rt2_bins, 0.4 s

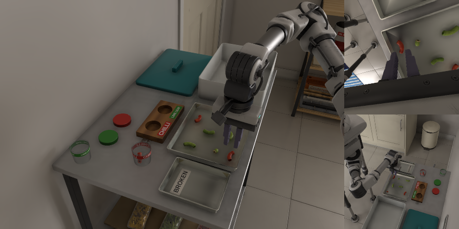R 504 163 65, 0 -1 -100, 97 26 0, 17. Base. Camera 224 698 616, 54 -58 -62, -74 -68 -1

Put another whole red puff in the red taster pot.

0 127 127 108 128 128 124 202 128 128 128
